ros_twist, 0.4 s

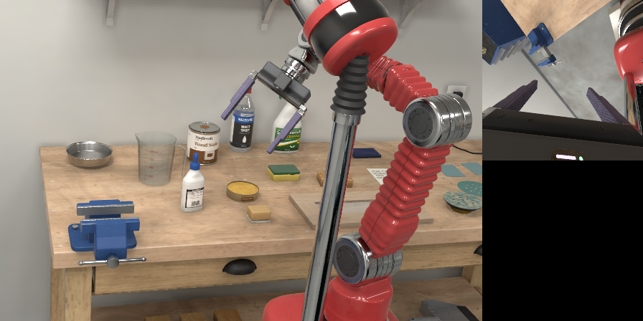R 243 253 370, -18 62 -77, -64 -67 -38, 128. Camera -1316 816 999, 87 -31 -39, -29 -95 11

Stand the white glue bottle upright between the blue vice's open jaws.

twist: {linear: {x: 0.123, y: 0.006, z: -0.090}, angular: {x: -0.31, y: -0.50, z: 0.36}}
gripper: {position: 0.128}
